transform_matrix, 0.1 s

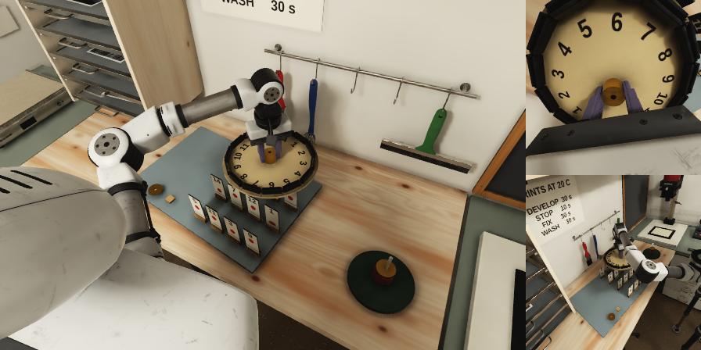R 737 -41 204, 1 1 -100, -59 81 0, 33. Base. Camera 119 -261 844, 63 25 -74, 31 -95 -5
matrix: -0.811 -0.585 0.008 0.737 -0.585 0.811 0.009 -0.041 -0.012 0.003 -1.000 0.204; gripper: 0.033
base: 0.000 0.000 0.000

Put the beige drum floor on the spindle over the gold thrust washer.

matrix: -0.840 -0.542 0.010 0.717 -0.542 0.840 0.000 -0.103 -0.008 -0.005 -1.000 0.204; gripper: 0.000
